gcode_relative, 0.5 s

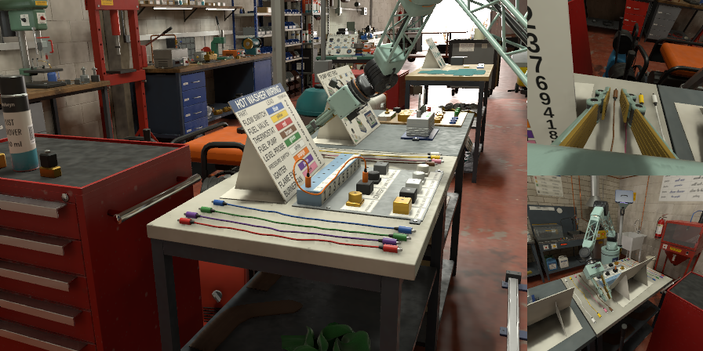R 849 -694 937, 78 1 -62, 0 -100 -1, 26. Base. Camera 231 980 1315, 40 -87 -28, -91 -41 -3

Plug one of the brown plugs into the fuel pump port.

G91 G1 X11.7 Y0.1 Z-12.2
